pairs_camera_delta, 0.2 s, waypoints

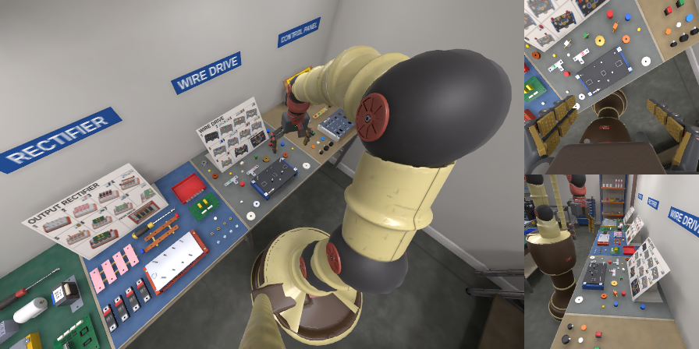R 121 -122 777, 0 51 86, 97 -20 12, 132. Base. Camera 1800, 0 -51 -86

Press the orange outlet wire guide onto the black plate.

position x=+2 y=-2 z=+1 rotation rx=-0.1 ry=-0.1 rz=+0.1 | base forward=+14 left=-25 turn_left=+3.0
